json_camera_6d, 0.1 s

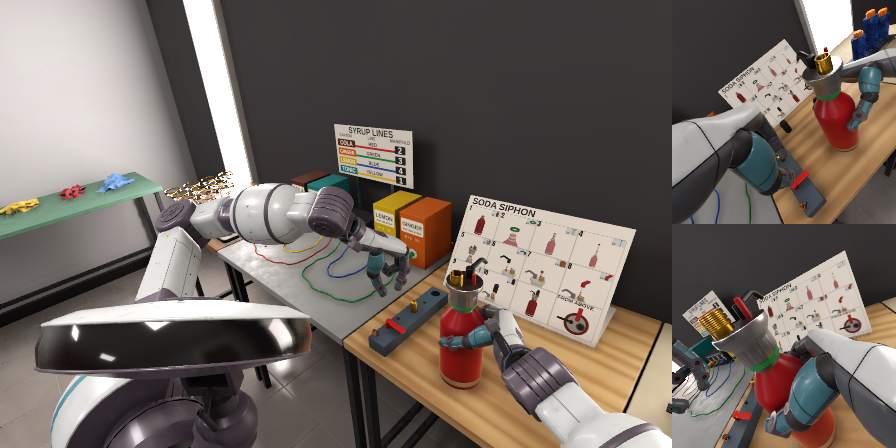R 278 233 807, -51 22 83, 75 -36 55, 85, tips 22 5 153, 30 110 155, 6 111 155. L 130 150 872, 13 90 41, -90 28 -34, 9, tips 21 -37 153, 23 -79 155, 8 -54 93. Base. Camera 1577, -11 -90 -43
{"right": {"position": [0.278, 0.233, 0.807], "rotation": [-0.426, -0.904, -0.017, 0.749, -0.364, 0.554], "gripper": 0.085, "thumb": [0.022, 0.005, 0.153], "index": [0.030, 0.110, 0.155], "middle": [0.006, 0.111, 0.155]}, "left": {"position": [0.130, 0.150, 0.872], "rotation": [0.425, 0.324, -0.845, -0.896, 0.282, -0.343], "gripper": 0.009, "thumb": [0.021, -0.037, 0.153], "index": [0.023, -0.079, 0.155], "middle": [0.008, -0.054, 0.093]}, "base": [0.000, 0.000, 0.000]}

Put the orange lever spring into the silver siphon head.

{"right": {"position": [0.278, 0.233, 0.807], "rotation": [-0.425, -0.905, -0.019, 0.749, -0.364, 0.553], "gripper": 0.070, "thumb": [0.023, 0.035, 0.151], "index": [0.029, 0.090, 0.154], "middle": [0.007, 0.099, 0.154]}, "left": {"position": [0.115, 0.170, 0.891], "rotation": [0.570, 0.287, -0.770, -0.813, 0.334, -0.477], "gripper": 0.009, "thumb": [0.021, -0.037, 0.153], "index": [0.023, -0.078, 0.155], "middle": [0.008, -0.054, 0.093]}, "base": [0.000, 0.000, 0.000]}
